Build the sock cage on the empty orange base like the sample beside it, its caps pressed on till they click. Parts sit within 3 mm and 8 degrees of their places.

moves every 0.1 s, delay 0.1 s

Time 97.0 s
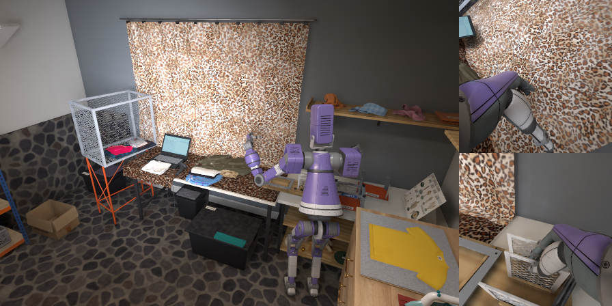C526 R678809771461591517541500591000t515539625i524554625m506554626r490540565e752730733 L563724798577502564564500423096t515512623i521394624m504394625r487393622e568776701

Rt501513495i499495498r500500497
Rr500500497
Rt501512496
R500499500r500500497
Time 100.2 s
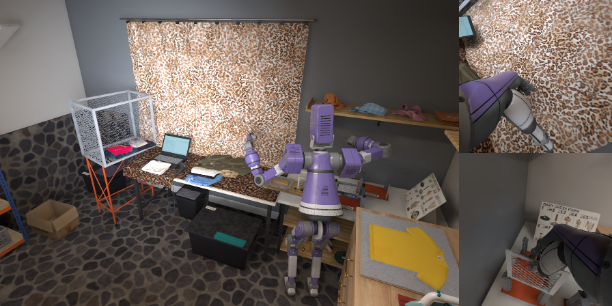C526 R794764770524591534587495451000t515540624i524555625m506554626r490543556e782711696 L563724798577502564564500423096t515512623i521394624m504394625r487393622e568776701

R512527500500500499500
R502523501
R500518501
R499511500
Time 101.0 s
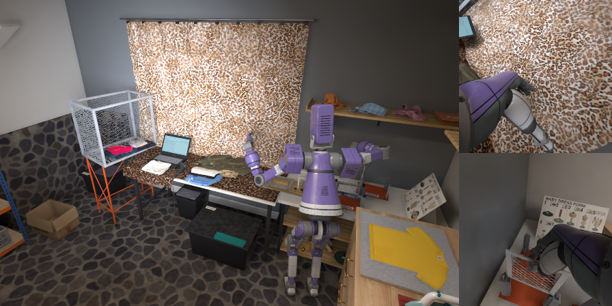C526 R797775770525591534587495451000t515540624i524555625m506554626r490543556e782714697 L563724798577502564564500423096t515512623i521394624m504394625r487393622e568776701

R499503501500497501500
R499506501500494501500
R499504500
hold
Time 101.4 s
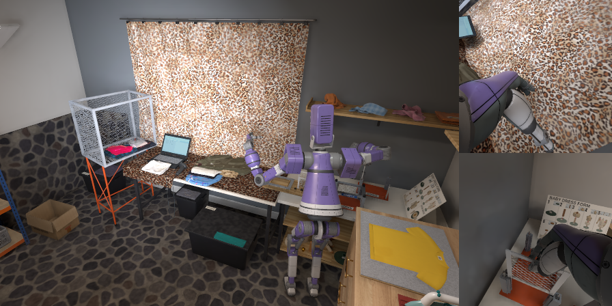C526 R797777770522591535590495456000t515540624i524555625m506554626r490543556e783715695 L563724798577502564564500423096t515512623i521394624m504394625r487393622e568776701

hold
R500500500
hold
R500501500
R500502500
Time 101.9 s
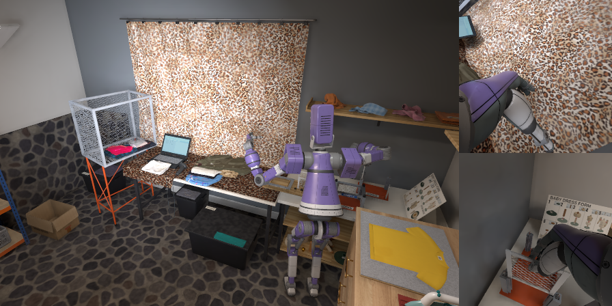C526 R797777770522591535590495456000t515540624i524555625m506554626r490543556e783715695 L563724798577502564564500423096t515512623i521394624m504394625r487393622e568776701

R500503500
R500504500
R500505500
R500505500
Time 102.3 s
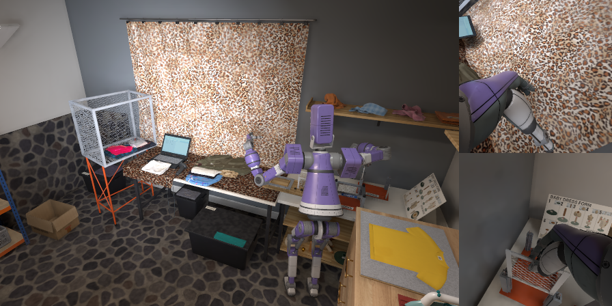C526 R797779770522591535590495456000t515540624i524555625m506554626r490543556e783716696 L563724798577502564564500423096t515512623i521394624m504394625r487393622e568776701

R500505500
R500506500
R500506500
R500505500
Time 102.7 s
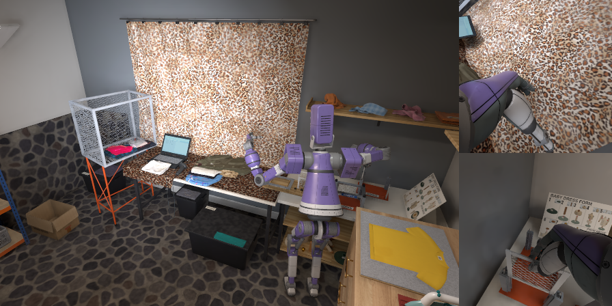C526 R797781770522591535590495456000t515540624i524555625m506554626r490543556e782716696 L563724798577502564564500423096t515512623i521394624m504394625r487393622e568776701

hold
hold
hold
R500512500
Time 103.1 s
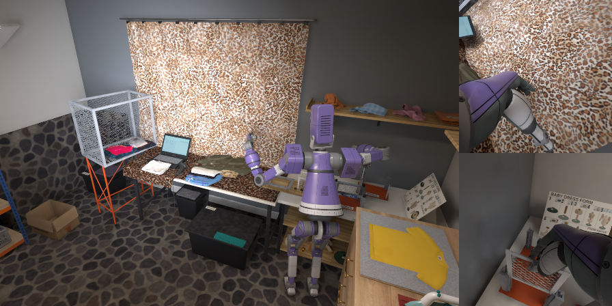C526 R797782770522591535590495456000t515540624i524555625m506554626r490543556e782716696 L563724798577502564564500423096t515512623i521394624m504394625r487393622e568776701

R500524500
R500530500
R500533500e495506512
R499534500
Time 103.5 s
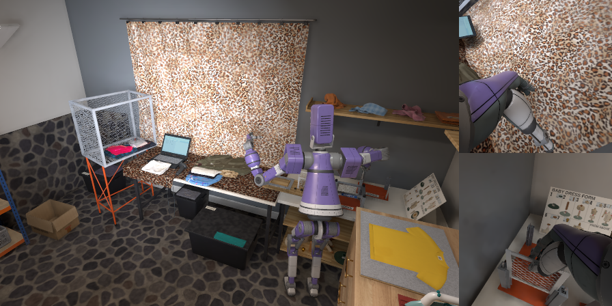C526 R797793770522591535590495456000t515540624i524555625m506554626r490543556e781719700 L563724798577502564564500423096t515512623i521394624m504394625r487393622e568776701

R500533500
R500528499
R500522499
R500512499
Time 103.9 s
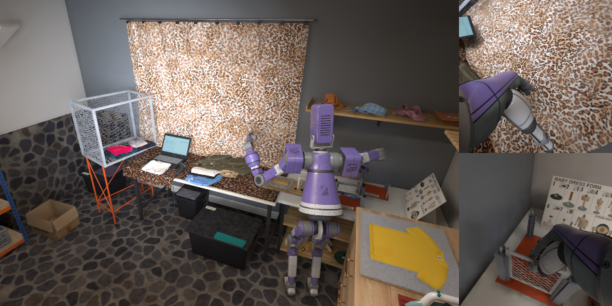C526 R797806770522591535590495456000t515540624i524555625m506554626r490543556e778723705 L563724798577502564564500423096t515512623i521394624m504394625r487393622e568776701

R500504500
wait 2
Rt500507498i499498499m500496498
Rt500499500i500499500m500499500
Ri500501500m500501500
Rt500499500i500502500m500502500
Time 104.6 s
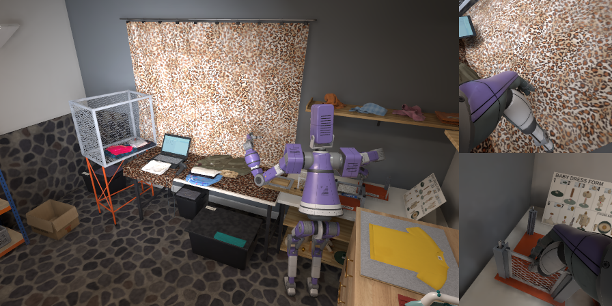C526 R797808770522591535590495456001t515538625i524555625m506554626r490543556e778724705 L563724798577502564564500423096t515512623i521394624m504394625r487393622e568776701

Rt500499500i500503500m500503500
Rt500498500i500503500m500503500
Rt500492500i500508500m500508500r500499504
Rt500491499i500508500m500509499r500499505
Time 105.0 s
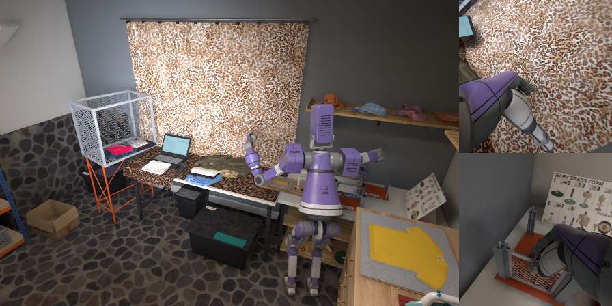C526 R797808770522591535590495456007t515536625i524559625m506558626r490543556e778724705 L563724798577502564564500423096t515512623i521394624m504394625r487393622e568776701

Ri500505500r500499505
Rt500497500m500503500r500499505
Rr500499505
Rr500499504
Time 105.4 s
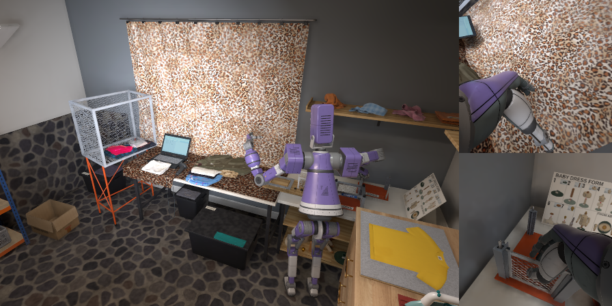C526 R797808770522591535590495456022t515528624i524565625m506566625r490541563e778724705 L563724798577502564564500423096t515512623i521394624m504394625r487393622e568776701

hold
hold
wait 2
R500495500
R500486500
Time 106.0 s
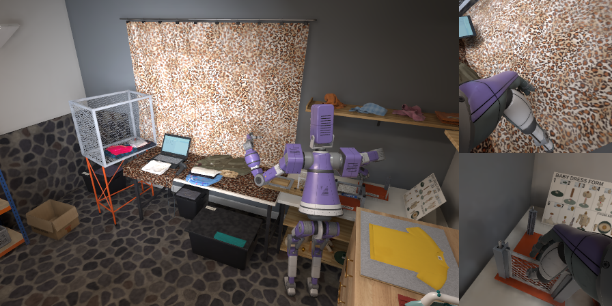C526 R797808770522591535590495456022t515528625i524565625m506566625r490540566e778724705 L563724798577502564564500423096t515512623i521394624m504394625r487393622e568776701

R498476501499498500500
R497468501497495501500
R485466502495491502500
R466469504493486503500
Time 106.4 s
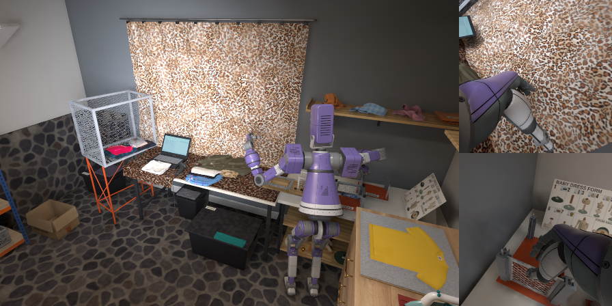C526 R795796770519592534592495461022t515528625i524565625m506566625r490540566e781719700 L563724798577502564564500423096t515512623i521394624m504394625r487393622e568776701

R451477506490481503500
R443487508488477503500
R441495509486475503500
R440499508485473502500e486491526
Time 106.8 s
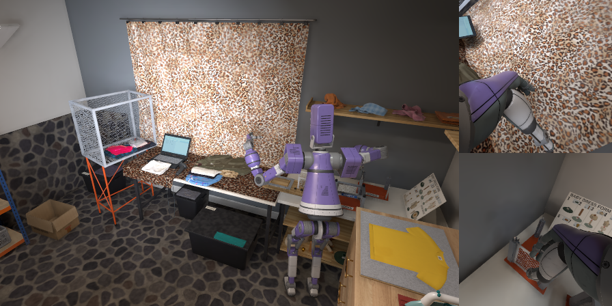C526 R773788772507597522599495491022t515528625i524565625m506566625r490540566e779716705 L563724798577502564564500423096t515512623i521394624m504394625r487393622e568776701

R440502508484472500500e482490530
R439503509484471498500e476492535
R438504509484471496500e471494538
R439506508484472495500e466497539
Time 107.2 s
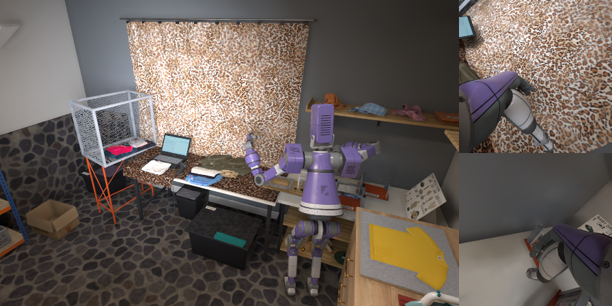C526 R746789775504600500594496534022t515528625i524565625m506566625r490540566e768712720 L563724798577502564564500423096t515512623i521394624m504394625r487393622e568776701

R438505508485472494500e460497539
R438504508487473493500
R438505507489474492500
R437506507490475491500
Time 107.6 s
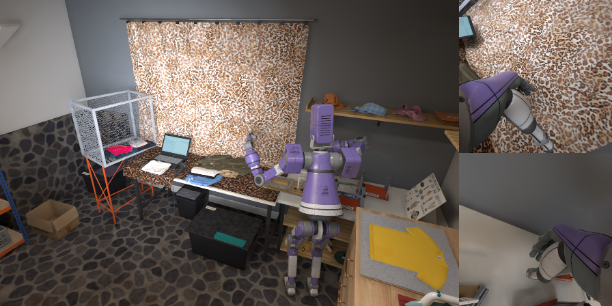C526 R719791777519597483571499570022t515528625i524565625m506566625r490540566e749712736 L563724798577502564564500423096t515512623i521394624m504394625r487393622e568776701

R439506506492479491500
R443507505495483492500
R452509504496486494500
R470512503498491497500
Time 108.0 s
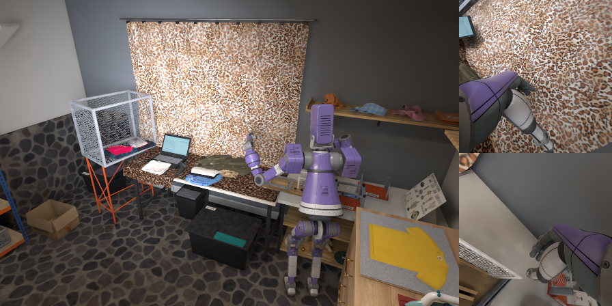C526 R694794780537591481547499588022t515528625i524565625m506566625r490540566e726715745 L563724798577502564564500423096t515512623i521394624m504394625r487393622e568776701

R485510502499495499500
hold
hold
R500500500
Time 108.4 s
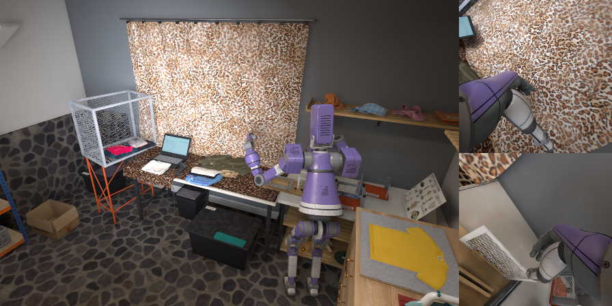C526 R688797780540590482541500591022t515528625i524565625m506566625r490540566e722717746 L563724798577502564564500423096t515512623i521394624m504394625r487393622e568776701

hold
R496502502
R490505505501500500500
R487511506
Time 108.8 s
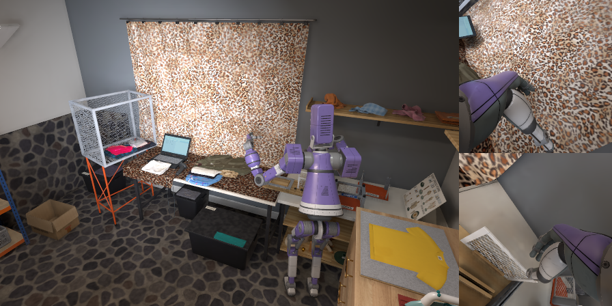C526 R686798781540590482541500591022t515528625i524565625m506566625r490540566e720718746 L563724798577502564564500423096t515512623i521394624m504394625r487393622e568776701

R490519505
R495523503
R498521501
R499514500
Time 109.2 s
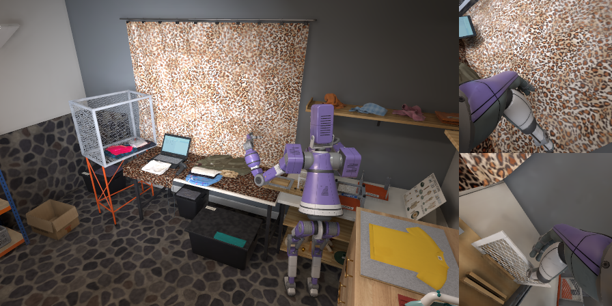C526 R683807783540590482541500591022t515528625i524565625m506566625r490540566e715724747 L563724798577502564564500423096t515512623i521394624m504394625r487393622e568776701

R500507500e501508499
hold
hold
hold
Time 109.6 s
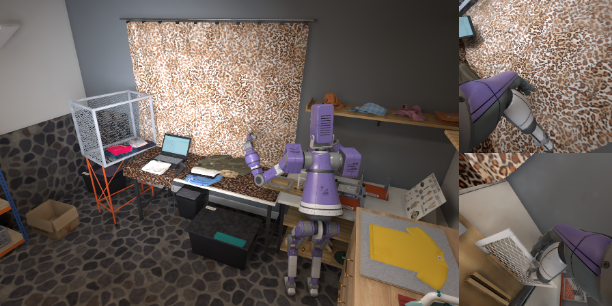C526 R683809783540590483541500591022t515528625i524565625m506566625r490540566e715726746 L563724798577502564564500423096t515512623i521394624m504394625r487393622e568776701

Rt500506500i500496500m500495500
hold
Rt500506500i500496500m500494500
Rt500505500i500496500m500494500
Rt500505500i500496500m500494500
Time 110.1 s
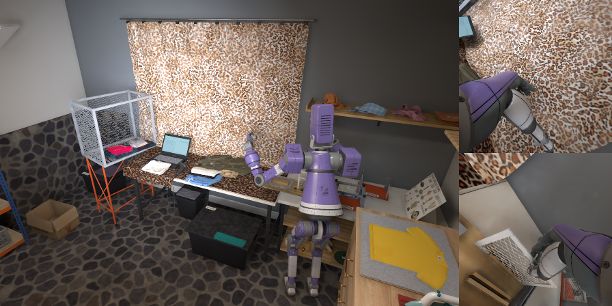C526 R683809783540590483541499591011t515534625i524561625m506560626r490540566e715726746 L563724798577502564564500423096t515512623i521394624m504394625r487393622e568776701

Rt500505500i500495500m500494500
Rt500505500i500495500m500494500
Rt500501499i500495500m500499499
Rt500500499i500495500
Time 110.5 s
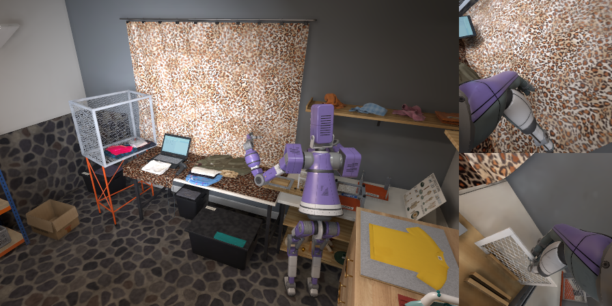C526 R683808783540590483541499591001t515538625i524555626m507554627r490540566e715726746 L563724798577502564564500423096t515512623i521394624m504394625r487393622e568776701

Rt500508498i499499499m500496498
Rt501513496i499498498m499494498r500500498
Rt502516495i499497498m499493498r500500497
Ri499495498m499492497r500500497
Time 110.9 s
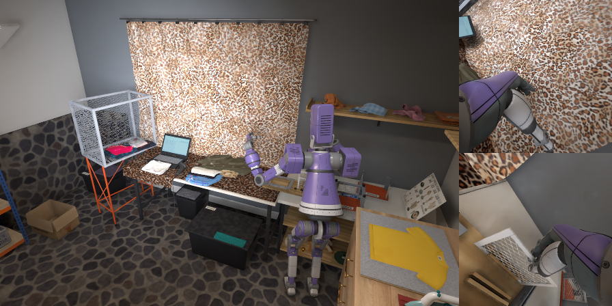C526 R683809783540590483541499591000t515539625i524555625m506554626r490540565e715726746 L563724798577502564564500423096t515512623i521394624m504394625r487393622e568776701

Rt501513496r500500497
R500499500m500492496r500500497
R500498500r500500497
R500493500
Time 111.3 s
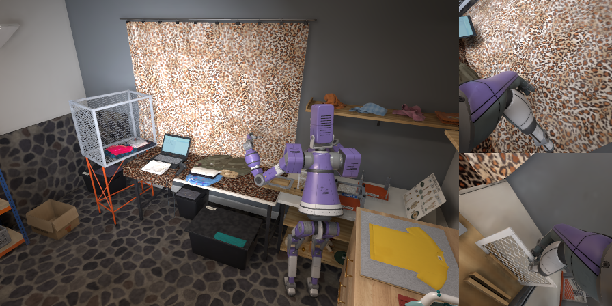C526 R683808783540590483541499591000t515539625i524554625m507554626r490541560e715726746 L563724798577502564564500423096t515512623i521394624m504394625r487393622e568776701

R500487500r500501497
R500482500
R500477500
R504471499r500501498
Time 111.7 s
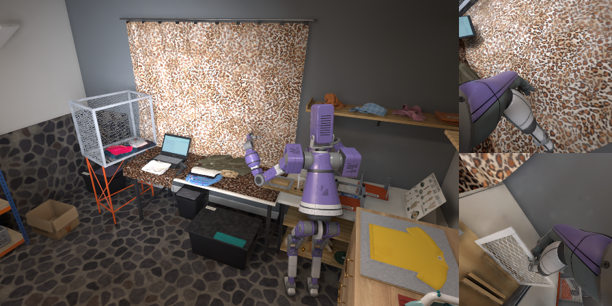C526 R683801783540590483541499591000t515539625i524554625m507553626r490541557e717721747 L563724798577502564564500423096t515512623i521394624m504394625r487393622e568776701

R512464499
R524460499
R537461498500501500500
R548465497
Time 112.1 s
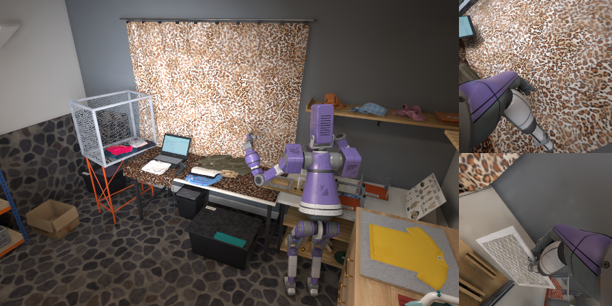C526 R693784782540590483541499591000t515539625i524554625m507553626r490542556e729709744 L563724798577502564564500423096t515512623i521394624m504394625r487393622e568776701

R552472497
R555478497500501499500
R557483497
R558486497
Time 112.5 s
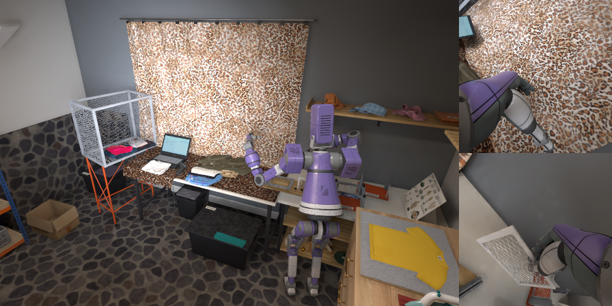C526 R717774781540590483542499591000t515540625i524554625m507553626r490542556e750702733 L563724798577502564564500423096t515512623i521394624m504394625r487393622e568776701

R559487496
R558489496501501499500
R560491496
R559493497m499491496r500501500
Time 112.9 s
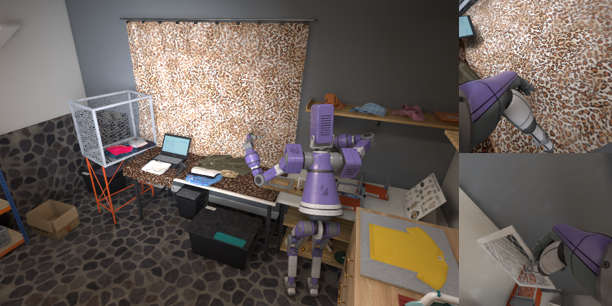C526 R743769779540590483543498590000t515540625i524554625m507553626r490542556e768702718 L563724798577502564564500423096t515512623i521394624m504394625r487393622e568776701

R559493497
R560494497501501499500
R561494497
R561494496
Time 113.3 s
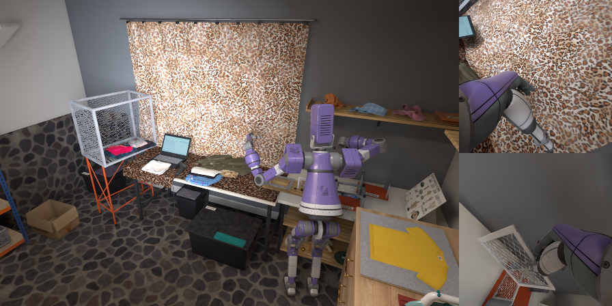C526 R770766778541590483544497590000t515539625i524554625m507553626r490543556e779706701 L563724798577502564564500423096t515512623i521394624m504394625r487393622e568776701

R560493496
R559493497501500499500
R560494497501501499500
R559495497
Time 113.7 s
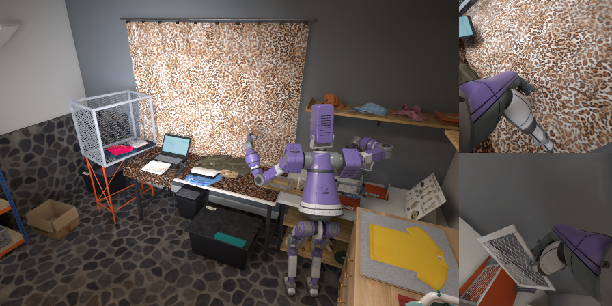C526 R797764777541590483544496590000t515539625i524554625m507553626r490543556e784711690 L563724798577502564564500423096t515512623i521394624m504394625r487393622e568776701

R560497496
R558502496501500499500
R554508497
R541515498
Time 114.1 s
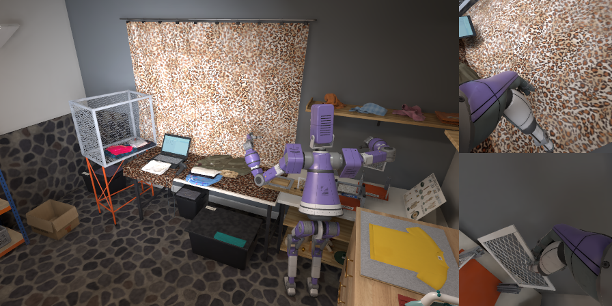C526 R822764775541590484545496589000t515539625i524554625m507553626r490543556e785713687 L563724798577502564564500423096t515512623i521394624m504394625r487393622e568776701

R523521499
R508523500
R501520501
R499514501i499496499m498491495
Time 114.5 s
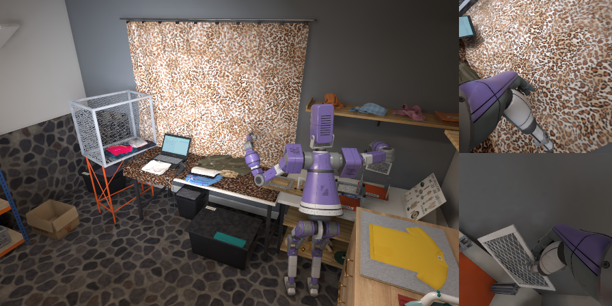C526 R828774775542589484545495589000t515539625i524554625m507553626r490543556e785715689 L563724798577502564564500423096t515512623i521394624m504394625r487393622e568776701

hold
hold
hold
hold
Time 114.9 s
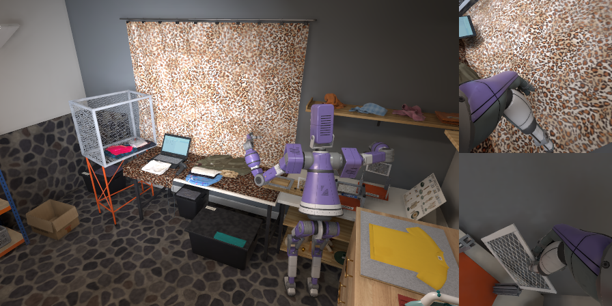C526 R828775775542589484544495589000t515539625i524555626m506552625r490543556e785716689 L563724798577502564564500423096t515512623i521394624m504394625r487393622e568776701

R500501500499498501500
R500502500498496502500
R500502500498495502500
R500502500498494502500
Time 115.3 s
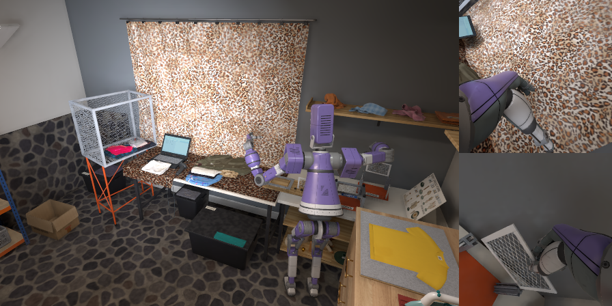C526 R828776775541590484540498592000t515539625i524555626m505552625r490543556e785716689 L563724798577502564564500423096t515512623i521394624m504394625r487393622e568776701

R501502499498494503500
R501502499498495503500
R500501500498497501500
hold
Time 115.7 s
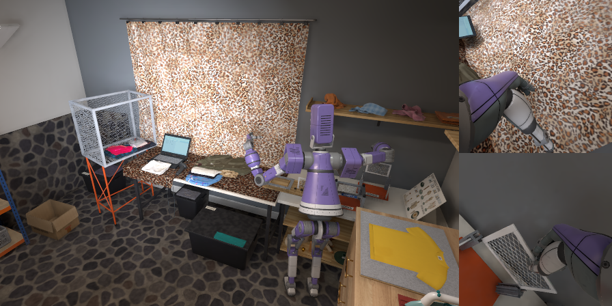C526 R828777775539591484533502594000t515539625i524555626m505552625r490543556e785716689 L563724798577502564564500423096t515512623i521394624m504394625r487393622e568776701

hold
hold
hold
R501500499500500501500t499513496
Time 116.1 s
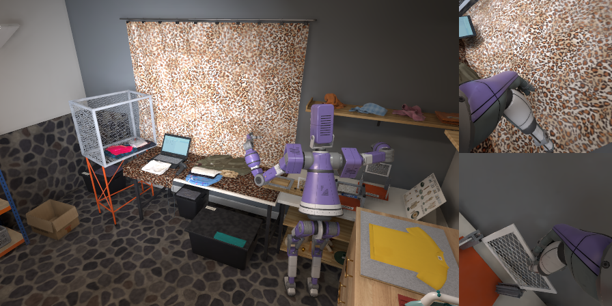C526 R828777775539591484533502594000t515539625i524555626m505552625r490543556e785716689 L563724798577502564564500423096t515512623i521394624m504394625r487393622e568776701

R501501499
R501503499
R500505500
R500505500
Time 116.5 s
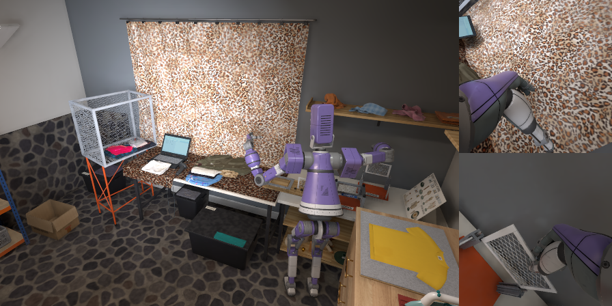C526 R829778775538591484533503594000t515539625i524555626m505552625r490543556e785716689 L563724798577502564564500423096t515512623i521394624m504394625r487393622e568776701

R500505500
R500506500
R500506500
R500505500
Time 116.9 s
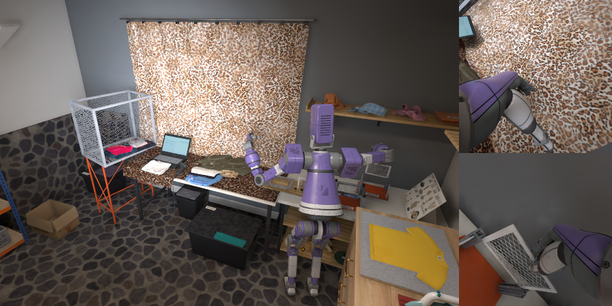C526 R829781775538591484533503594000t515539625i524555626m505552625r490543556e785717690 L563724798577502564564500423096t515512623i521394624m504394625r487393622e568776701

R499504500
R499503500
hold
hold
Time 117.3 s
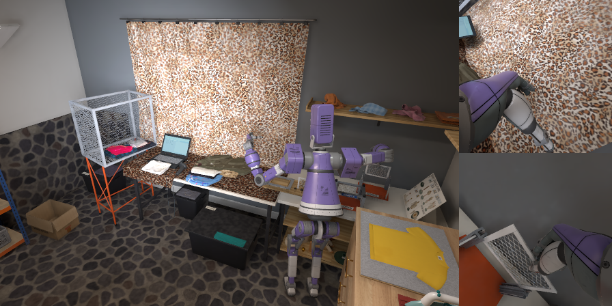C526 R828782775538591484533503594000t515539625i524555626m505552625r490543556e785717690 L563724798577502564564500423096t515512623i521394624m504394625r487393622e568776701

hold
R500511500
R500524500
R500531500
R500533500i499494497
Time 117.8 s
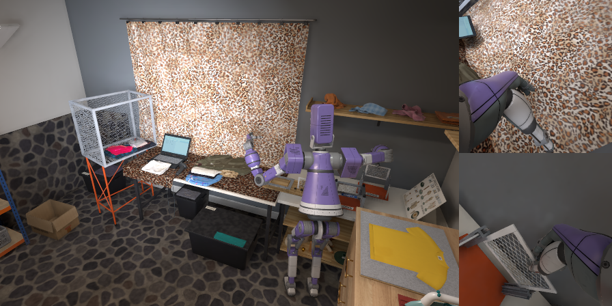C526 R828789775538591484533503594000t515539625i524555626m505552625r490543556e784719692 L563724798577502564564500423096t515512623i521394624m504394625r487393622e568776701

R500533500
R500533500
R500528500
R500522500
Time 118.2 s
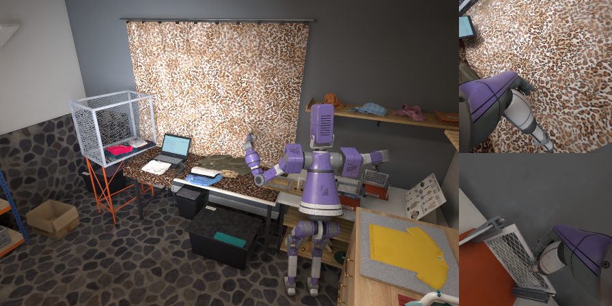C526 R828803775538591484533503594000t515539625i524555625m505552625r490543556e782723698 L563724798577502564564500423096t515512623i521394624m504394625r487393622e568776701

R500512500
hold
R500500499
hold
